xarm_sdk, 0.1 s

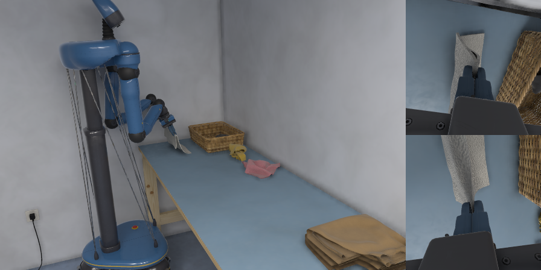R 386 3 149, 38 -3 -92, 92 -5 38, 5. L 403 244 149, 39 -3 -92, 92 -7 39, 5. Base. Camera -343 -2194 788, 38 88 -28, 91 -41 -5
right.set_servo_cartesian([386.3, 3.0, 149.0, 157.4, 0.4, 86.4])
right.set_gripper_position(41)
left.set_servo_cartesian([403.3, 244.5, 148.8, 157.3, -0.1, 85.9])
left.set_gripper_position(49)
base.move(0.0, 0.0, 0.0)

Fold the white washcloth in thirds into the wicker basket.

right.set_servo_cartesian([388.2, 2.7, 152.8, 156.6, 0.2, 86.4])
right.set_gripper_position(0)
left.set_servo_cartesian([404.8, 244.2, 152.7, 156.8, -0.2, 85.9])
left.set_gripper_position(60)
base.move(0.0, 0.1, 0.0)
